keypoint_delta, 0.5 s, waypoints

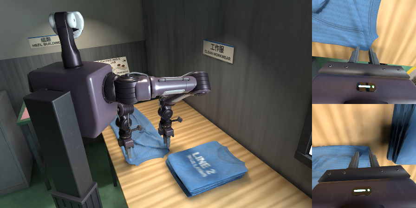R 15 786 1066, 0 100 0, 38 0 -92, 30. L -204 781 975, 0 100 0, 42 0 -91, 29. Base. Camera 842, -3 44 90, 100 6 0

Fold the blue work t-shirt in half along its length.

R500508501500499500500499500 L502511499498500499502500500 B500500500
